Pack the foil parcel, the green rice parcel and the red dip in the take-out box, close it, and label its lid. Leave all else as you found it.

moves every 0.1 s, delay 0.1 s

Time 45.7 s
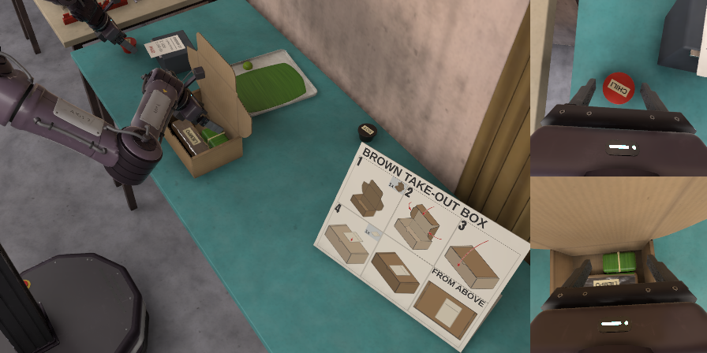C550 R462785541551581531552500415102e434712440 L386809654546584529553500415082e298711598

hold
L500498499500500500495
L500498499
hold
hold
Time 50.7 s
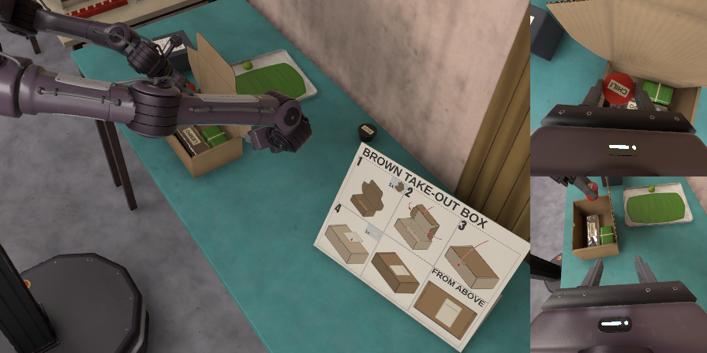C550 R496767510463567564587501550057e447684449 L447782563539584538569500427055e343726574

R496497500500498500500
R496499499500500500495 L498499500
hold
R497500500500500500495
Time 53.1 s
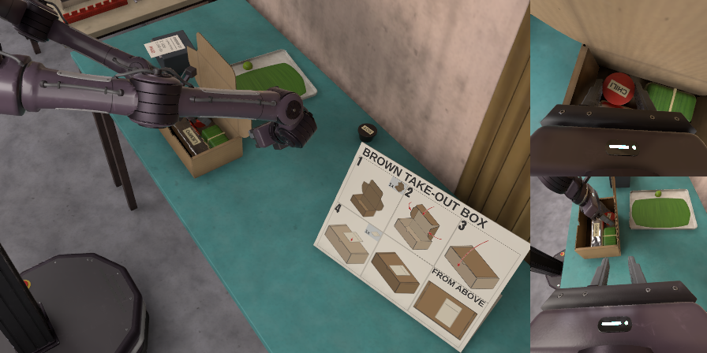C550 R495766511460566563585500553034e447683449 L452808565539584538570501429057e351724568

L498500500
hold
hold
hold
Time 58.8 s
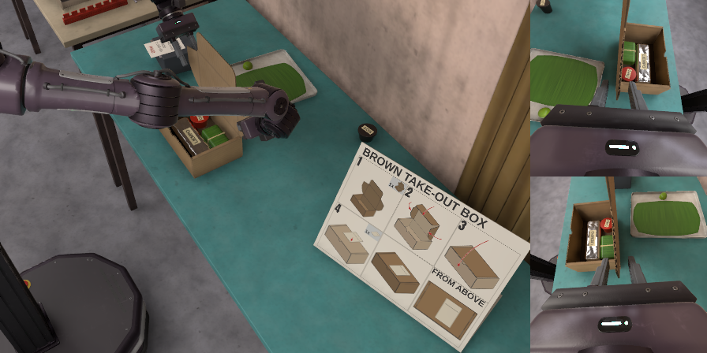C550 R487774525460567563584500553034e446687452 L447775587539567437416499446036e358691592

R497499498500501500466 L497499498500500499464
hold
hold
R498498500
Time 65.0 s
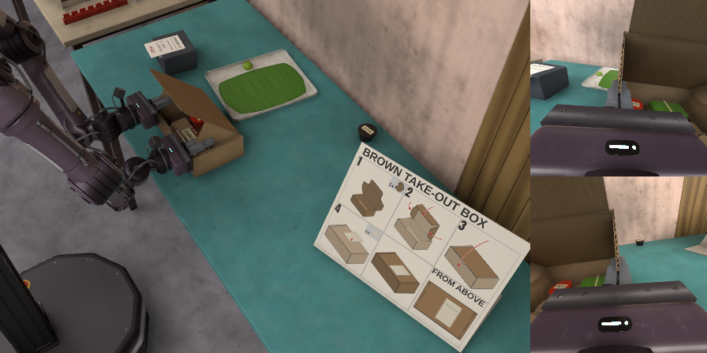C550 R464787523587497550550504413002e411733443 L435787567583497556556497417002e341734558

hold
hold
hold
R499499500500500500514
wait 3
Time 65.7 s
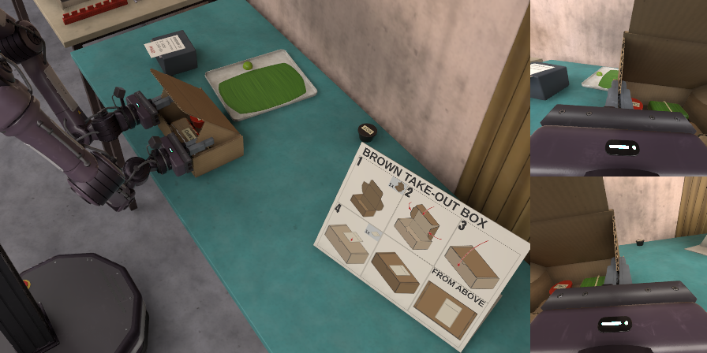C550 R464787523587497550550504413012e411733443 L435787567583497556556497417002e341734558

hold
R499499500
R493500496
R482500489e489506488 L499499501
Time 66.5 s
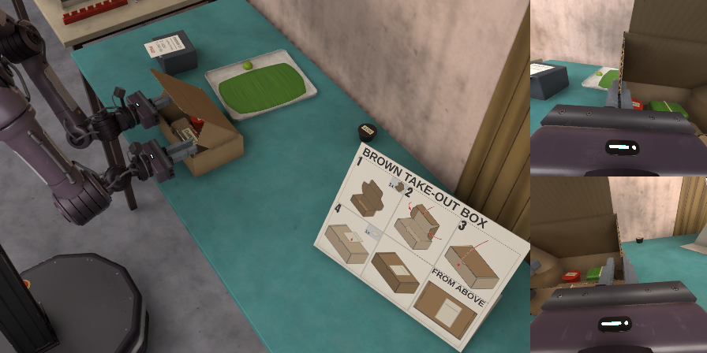C550 R448784515584501554554500416016e405734427 L435787567583497556556497417002e341734559

R482463503489488502500
R482461505488487503500
R482462507487486503500
R483463510487486501500
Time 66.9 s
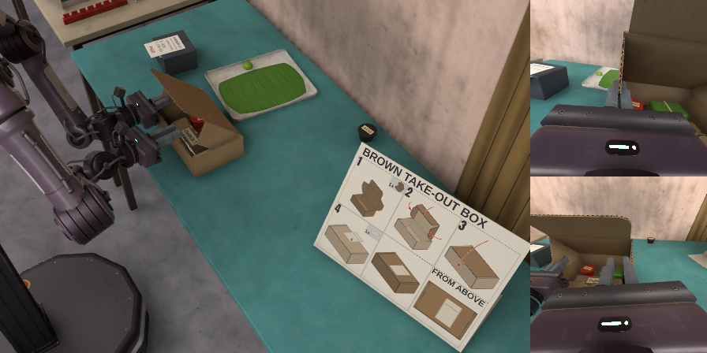C550 R441767517572516567569489428016e415721412 L435787567583497556556497417002e341734559

R483465515488487498500
R484466520488487496500
R486467524488487494500
R488469526488487493500
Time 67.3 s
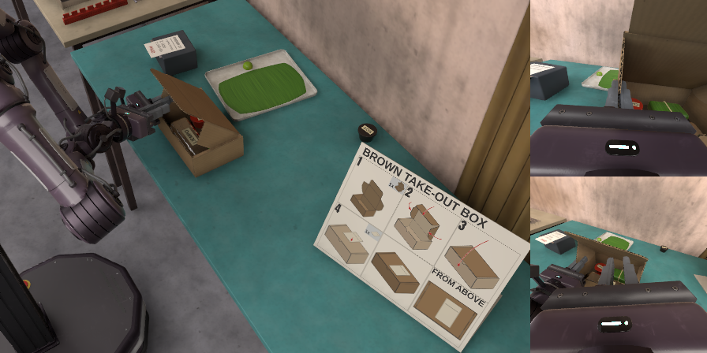C550 R435753525560526576580473447016e422712408 L435787567583497556556497417002e341734559

R493474527489488492540
R501481527491489490540
R508487529493489488540e516489513
R512490530494489486540
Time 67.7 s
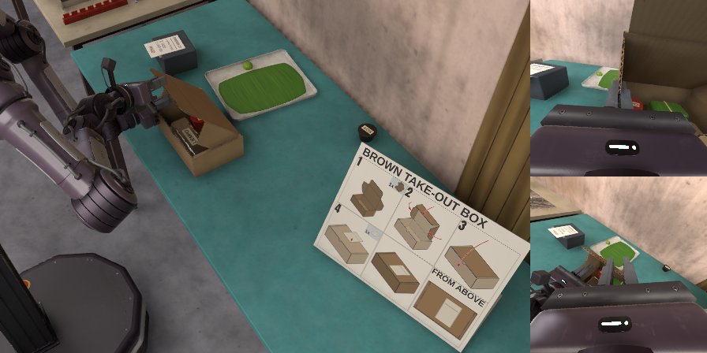C550 R435744537550529581582454466023e428707412 L435787567583497556556497417002e341734559

R509497528495490488540
R502507524496493492527
R496517517498496495500e504507519
R490525508e504506519
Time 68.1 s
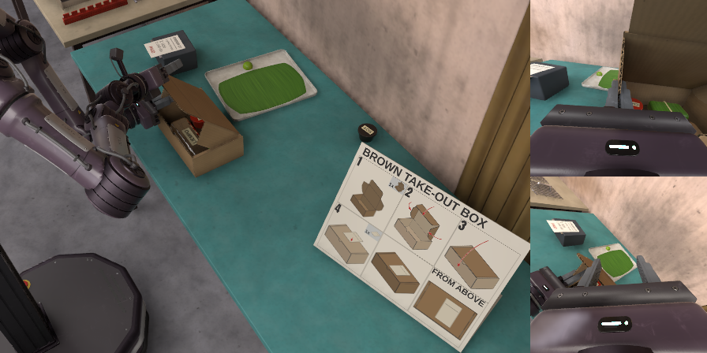C550 R438747548545528585578441478064e432708419 L435787567583497556556497417002e341734559

R490530501e502507516
R493534499e497511512
R500534501
R507535505
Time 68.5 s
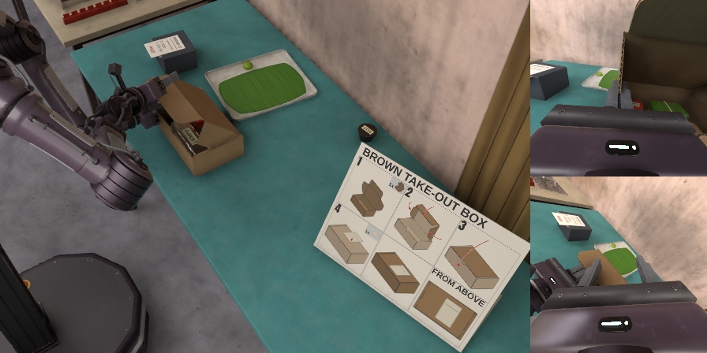C550 R435760548544527585578441479064e431712424 L435787568582497556556497417002e341734559

R513530508
R516521510
hold
R498499498
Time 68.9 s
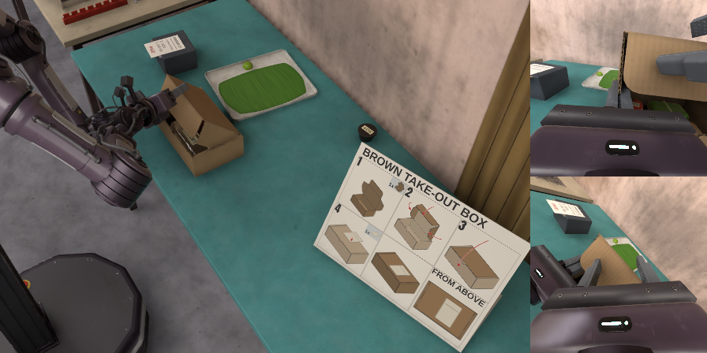C550 R440769551544527585578441479064e430715428 L436787568582497556556497417002e341734559

R490491492
R489487492
R492490494 L498499499500500500514
R496495497
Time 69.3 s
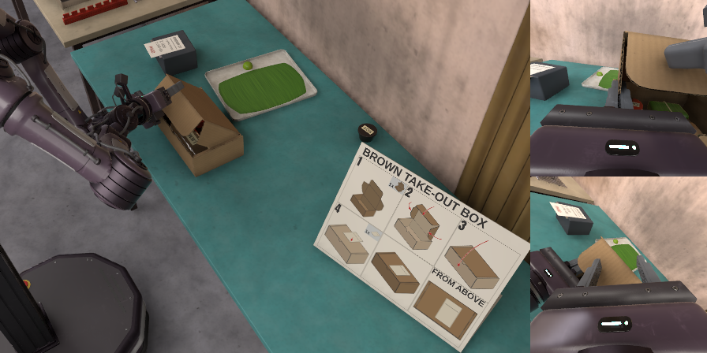C550 R436765549545528585578441478064e430714426 L435787568582497556556497417002e341734559

hold
hold
L499499500
hold
L493499497
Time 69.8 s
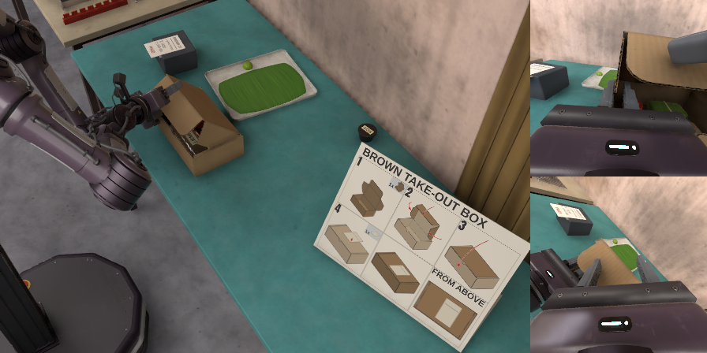C550 R436764549545528585578441478064e430714426 L435787568582497556556497417016e341734559

L483500489e481509493
L473501484500501500500e464515493
L465500483500503501500e458513501
L468498490500507503500e460504518
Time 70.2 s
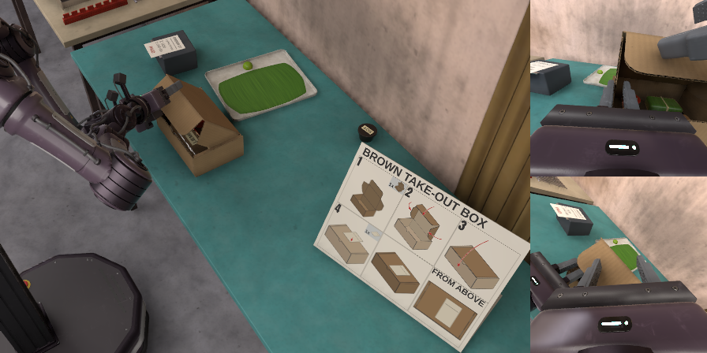C550 R436764548545528585578441478064e430714426 L427788562583498555555497417016e328739558

L479499503499511505500e465493535
L492500512499515507500e472486544
L502500514498516507500e480480544
L510500515498516507500
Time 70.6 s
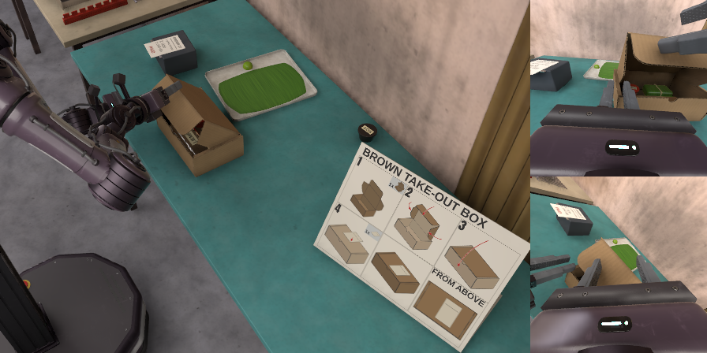C550 R436764548545528585578441478064e430713426 L420787564592506540540500408016e315733575

L516501516498516508500
L516504513499513507500
L512509508499508504500
L508513504
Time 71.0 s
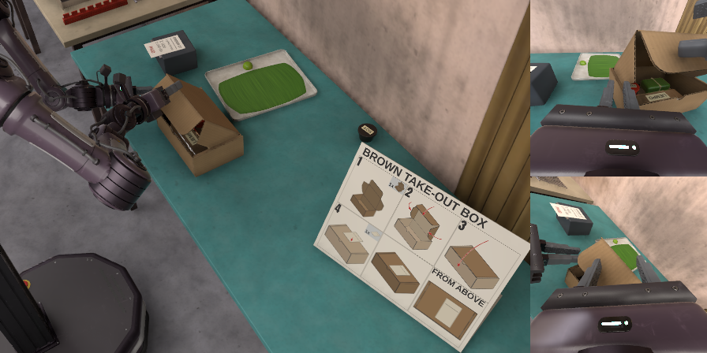C550 R436764549545528585578441478064e430713426 L427789570597517520520501402016e316726586

L505513501
L502510500
hold
L499510500
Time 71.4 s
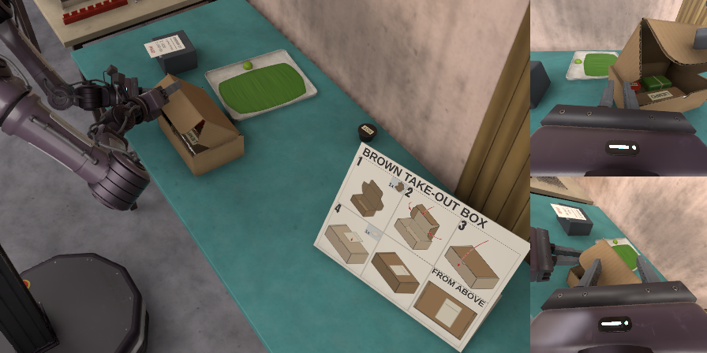C550 R435764548545527585578441478064e430713426 L429791571597515518519500402016e317727584

hold
hold
hold
R505508503
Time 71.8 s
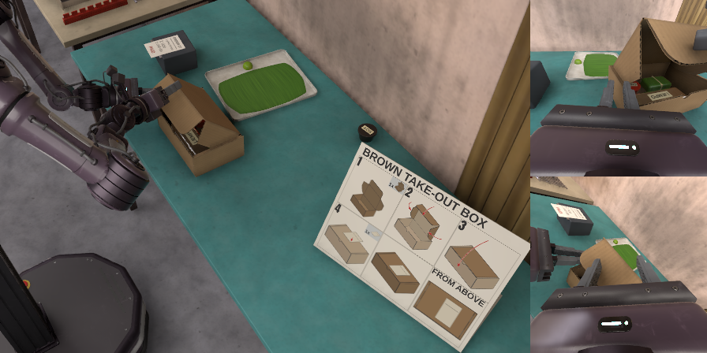C550 R435764548545528585578441478064e430713426 L429791571597514518519499402017e317727584

R508516506 L499510500501500504500
R507521505
R504523503
R502523501
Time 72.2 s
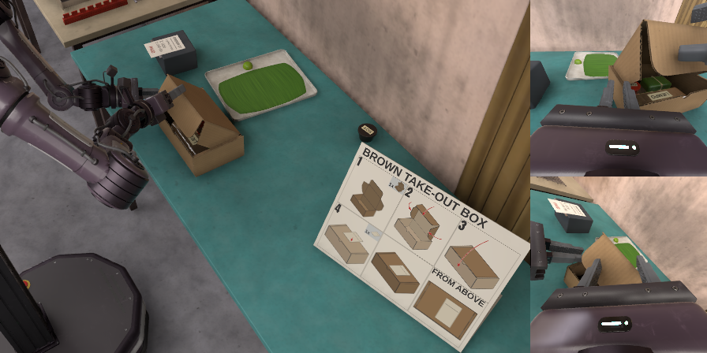C550 R438771550545527585578441478064e428717429 L429791571597514518519499402017e317727584

R500521500
R500520500
R500518500 L499510499
R499517499
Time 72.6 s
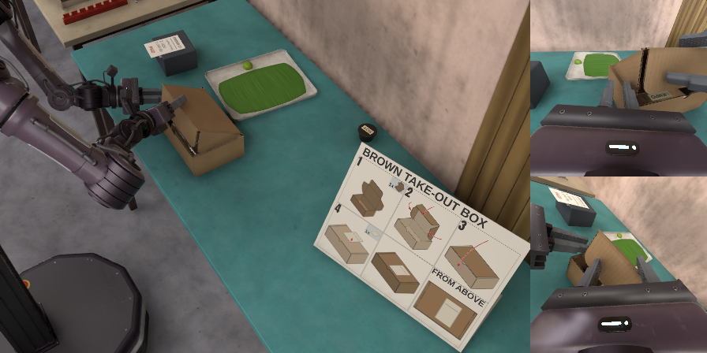C550 R437780550545527585578441478064e426720432 L429791571597514518519499402016e318727584

R499515498
R500508499
R502503500
hold
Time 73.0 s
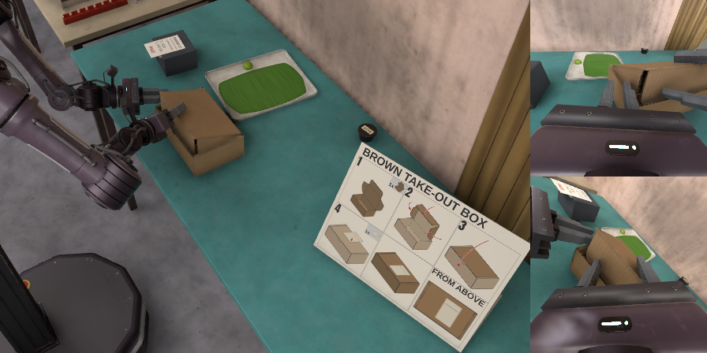C550 R436785549545528585578441479065e424722433 L429791571597514518519499402017e318727584

hold
R494499495500501499500
R486500490
R488503492500501500500
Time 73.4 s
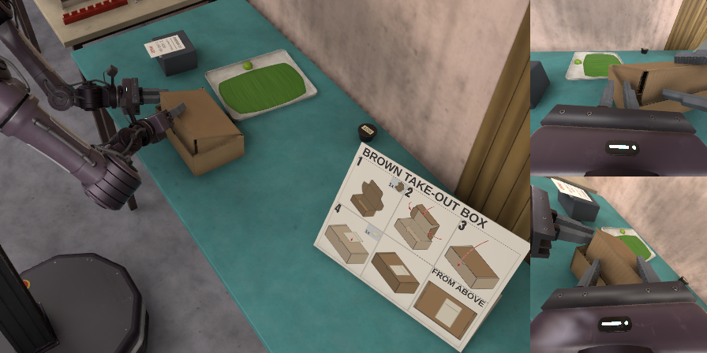C550 R434785548545528585577440478065e423722431 L429791571597514518518499402017e317727584

R493507496 L498508500501500504500
R497514499e496505507 L497497503501501504500
R499519500 L493485507
R500518500 L477476510
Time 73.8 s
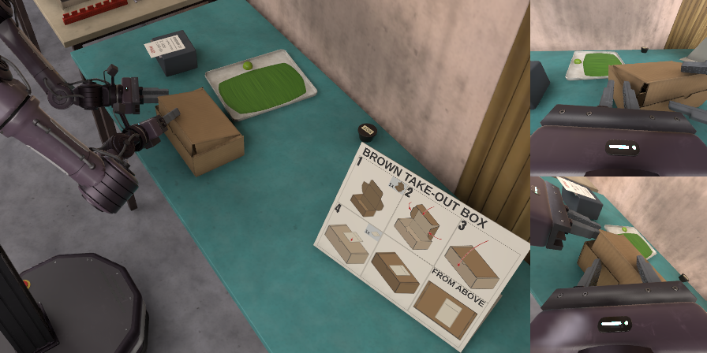C550 R432790546546528585577441478064e421725433 L428790572597517517517500402016e315724588

R499516499 L462475510498500500500
R499513499 L463481513493498497500
R499510499 L473487517488496495500
L484494518485495494500
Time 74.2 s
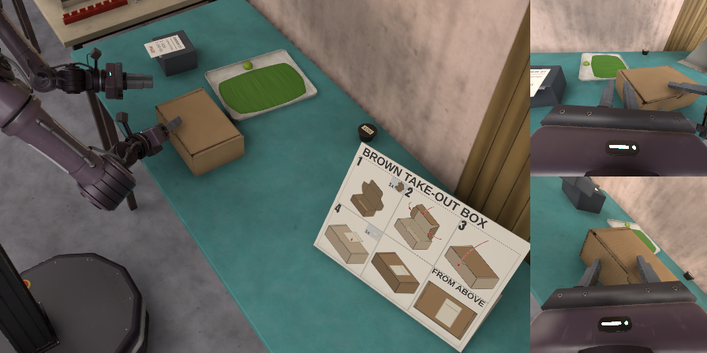C550 R432796547546527585577440478065e419727436 L415781578597517518519493402016e303717595

R500502499 L491498518484495494504
L492501517483495494500
L491501517483495494500
L490502516484494494500e497501499
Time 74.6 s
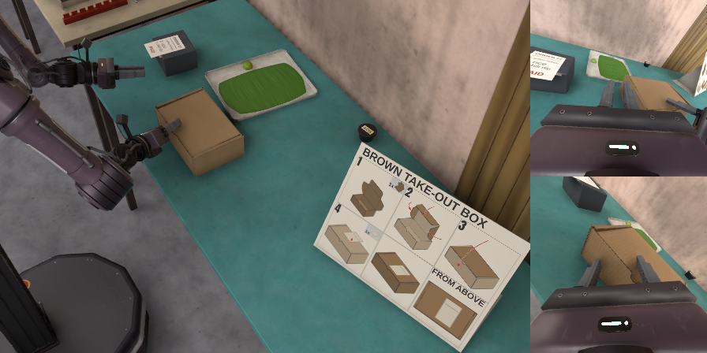C550 R432797547546527585577440478064e418728436 L410780586597513521525466409016e299716595

L490503517484494494500
L490505516484495494500
L490505517484495494500
L491505517484494494500
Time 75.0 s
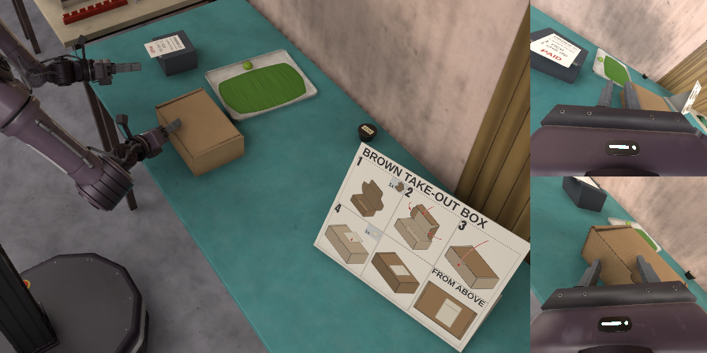C550 R432797547546527585577440478065e418728436 L406782594596511526528442423020e297717594

L491506516483495495500
L491506516483495494500
L491507517484494494500
L492508517484494495500
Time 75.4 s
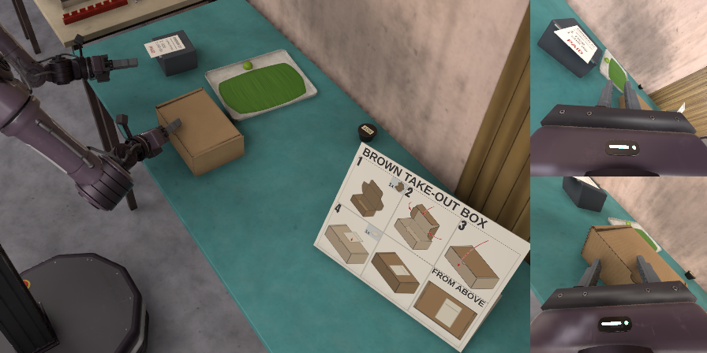C550 R432797547546527585577440478065e418728436 L402785602594510531527422443020e295718592

L493507518484495494500
L494507518484495494500
L494508518483495495500
L496507519483495495500
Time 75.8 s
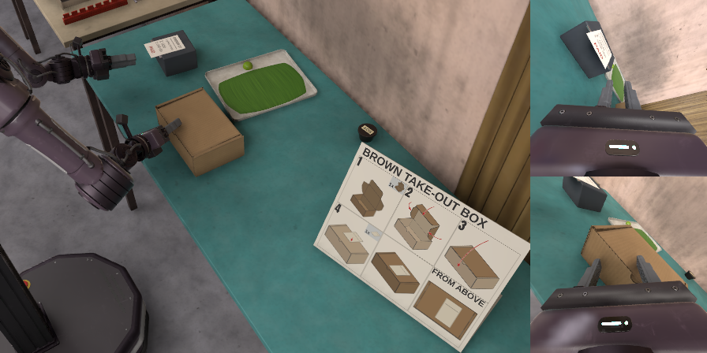C550 R432797547546527585577440478065e418728436 L400788610593510536523409467020e294720590

L497506520484494494500
L498506519484494494500
L498506519484495495500
L499505516487496496500
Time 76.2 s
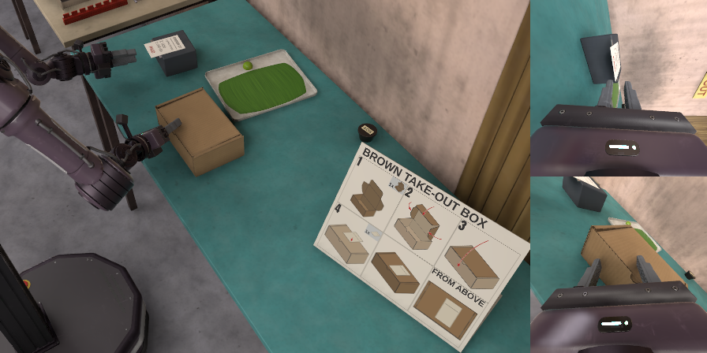C550 R432797547546527585577440478065e418728436 L398792619590512541517402493020e295721589

L500503512491497497500
L501501506495498498500e505500501
hold
hold
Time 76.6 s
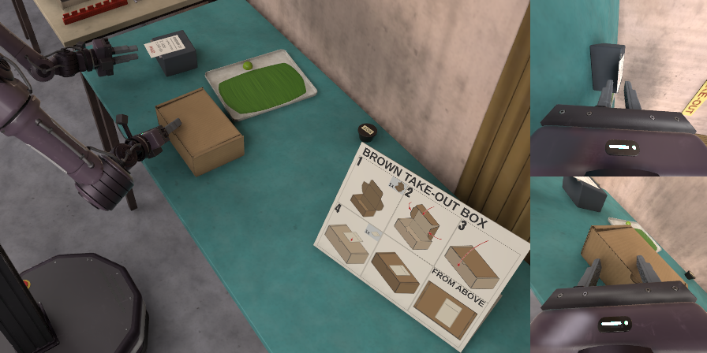C550 R432797547546527585577440478065e418728436 L399793624589514543512401506020e296721589

hold
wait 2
L500499498
L500500497
hold
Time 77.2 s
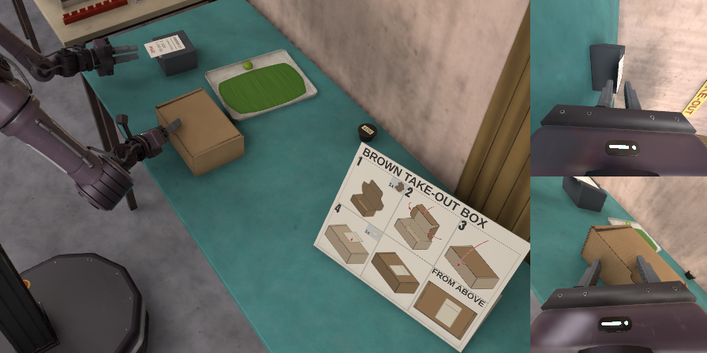C550 R432797547546527585577440478065e418728436 L399793624589514543513401505020e296721589

hold
hold
L512500504
L524500508499501500500
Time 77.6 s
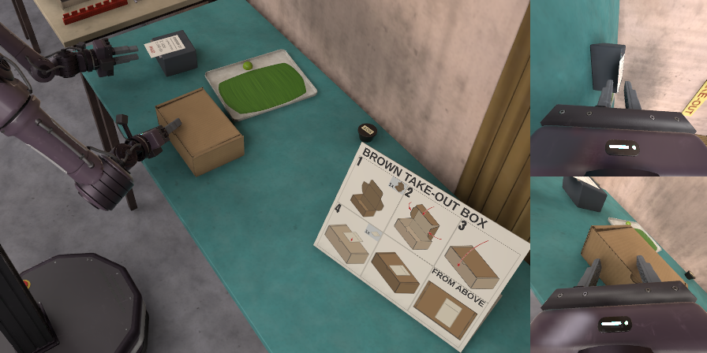C550 R432797547546527585577440478065e418728436 L401794625589514543513401505020e297722589

L525499509
L519499508
L510499504
hold
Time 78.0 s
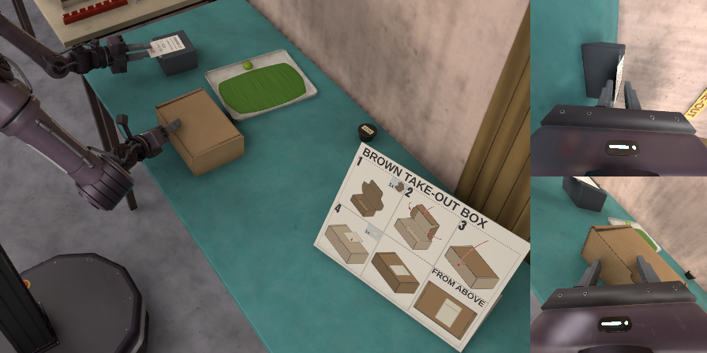C550 R432797547546527585577440478065e418728436 L409794628590514542513401506020e303724588

hold
L500499498500500500480
hold
hold
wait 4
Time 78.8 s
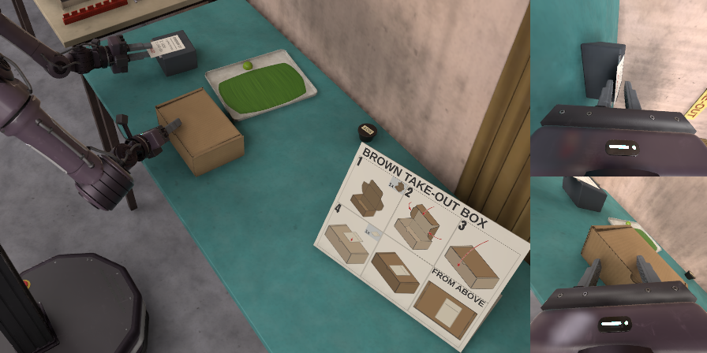C550 R432797547546527585577440478065e418728436 L409794628590514542513401506020e303724588

hold
hold
hold
hold
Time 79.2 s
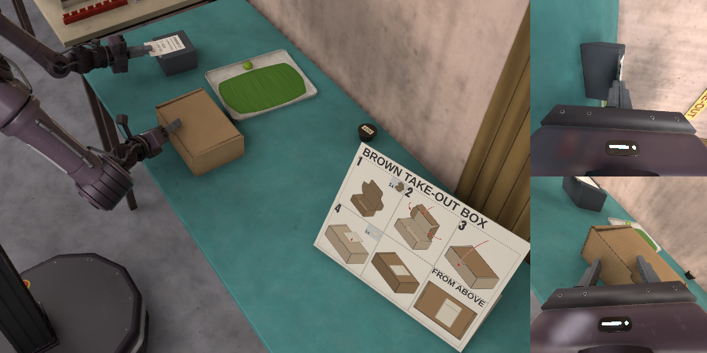C550 R432797547546527585577440478065e418728436 L409794628590514542513401506000e303724588

hold
R499486498 L490498495
R497470497 L481494490
R497456496500500501500 L476480486501500500500
R499452494499499502460 L480464484
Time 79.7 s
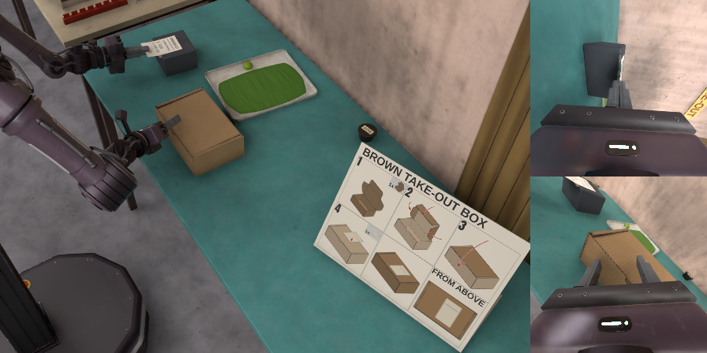C550 R431789546546528584578441478064e423723431 L404792625590514542513401506000e296720590

R513460492497495506460 L495464475500499500500
R526475490495491511460 L513470465e497491506
R534487488494489514500 L524478458500499500500e507502500
R535494487493489514460 L527483456
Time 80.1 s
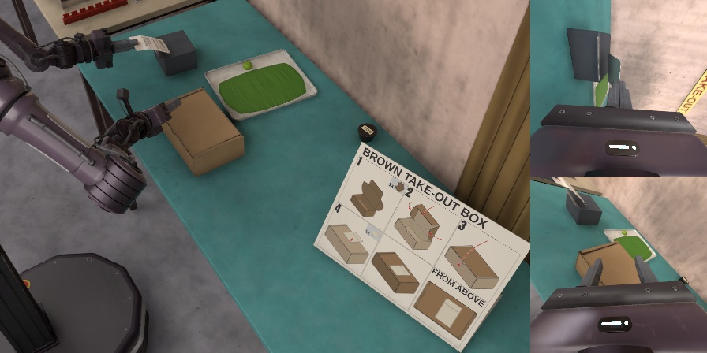C550 R438774543534537586585449488045e433706419 L404778613589514543513401506000e292715594

R533498486492489514463 L527488454500499500500
R532500486492489515500 L525492454500498500500
R531501486493489515500 L524495454500498500500
R532502486493489514500 L525498454
